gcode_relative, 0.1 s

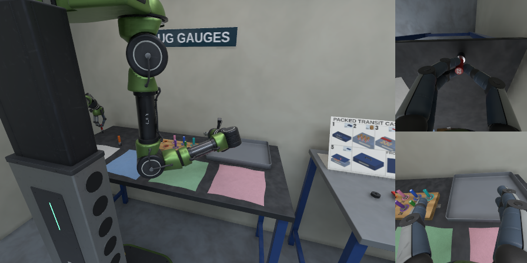R 457 -398 181, 93 7 -37, 8 -100 0, 126, tips 0 -75 146, 12 74 147, -12 74 147. L 652 591 60, 0 0 -100, 99 -12 0, 4, tips 0 11 145, 12 -10 147, -12 -10 147. Base. Camera -465 -545 577, 89 26 -38, 28 -96 1

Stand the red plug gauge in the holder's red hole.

T2 G91 G1 X0.0 Y0.0 Z0.0 A0.0 B0.0 C0.0 S0.0
